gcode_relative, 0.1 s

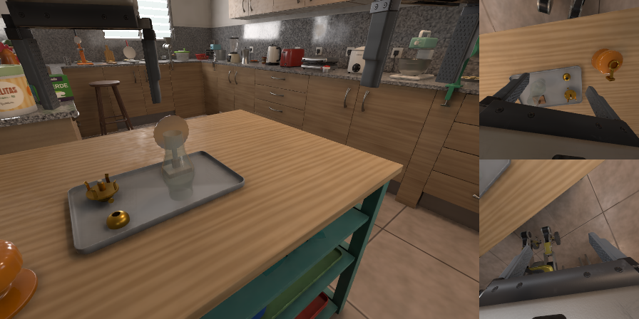R 351 -305 1101, 0 0 -100, 0 -100 0, 110. L 450 62 1076, 0 0 -100, 0 100 0, 110. Base. Head -16 27. Camera 128 -25 1133, 86 -24 -46, -27 -96 0

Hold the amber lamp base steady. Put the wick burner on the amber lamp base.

M100 (base) 0.4 0.0 3.6
